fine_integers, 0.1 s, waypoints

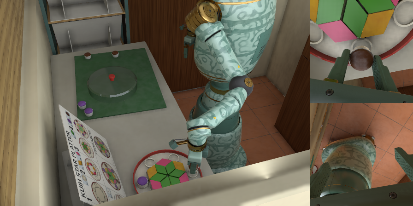R 293 -175 -7, 0 1 -100, 0 -100 -1, 110. L -154 615 58, 0 0 -100, 40 -92 0, 39. Base. Camera -429 1288 1034, 41 -61 -67, -83 -56 0
29345,-17489,-740,-31294,23,-60,11000,-15366,61514,5817,-30730,-6439,15,3905,0,0,0

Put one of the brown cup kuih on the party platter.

29390,-17502,-686,-31424,-13,6,11000,-15316,61390,5289,-30817,-6361,34,3525,-34,28,-1
